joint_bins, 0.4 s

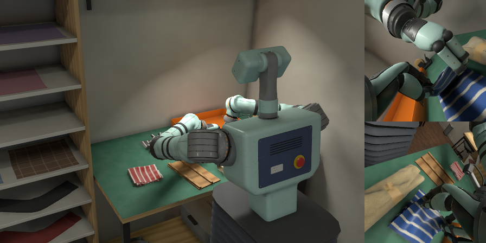R joints 60 50 -48 105 111 -99 -7, 459 -141 71, 3 -30 -95, -12 95 -30, 0, tips 13 47 102, 18 57 105, 3 56 104. L joints 70 20 -59 70 109 -43 -34, 538 -132 71, 5 -39 -92, -11 91 -39, 0, tips 12 -26 104, 19 -36 103, 4 -36 104. Torso joints 197. Base. Camera -886 870 1013, 78 -44 -44, -48 -87 2

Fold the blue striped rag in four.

138 108 107 120 109 120 145 0 128 128 128 128 128 128 128 128 128 98 135 145 139 135 136 95 0 128 128 128 128 128 128 128 128 128 128 128 128 128
